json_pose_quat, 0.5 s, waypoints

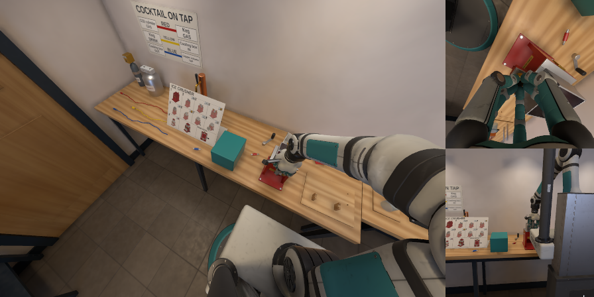R 411 136 200, 16 0 -99, 93 -33 15, 12, tips 0 -14 147, 15 -5 147, 8 11 147, -8 12 147, -12 -2 145. Base. Camera 1 222 840, 48 28 -83, 50 -87 0
{"arm": {"position": [0.411, 0.136, 0.200], "rotation": [0.044, 0.812, 0.578, 0.064], "gripper": 0.012, "thumb": [0.000, -0.014, 0.147], "index": [0.015, -0.005, 0.147], "middle": [0.008, 0.011, 0.147], "ring": [-0.008, 0.012, 0.147], "little": [-0.012, -0.002, 0.145]}, "base": [0.000, 0.000, 0.000]}

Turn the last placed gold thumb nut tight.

{"arm": {"position": [0.409, 0.135, 0.194], "rotation": [0.005, 0.993, 0.089, 0.077], "gripper": 0.013, "index": [0.013, -0.004, 0.147], "middle": [0.008, 0.012, 0.146], "ring": [-0.008, 0.010, 0.145], "little": [-0.023, -0.016, 0.151]}}
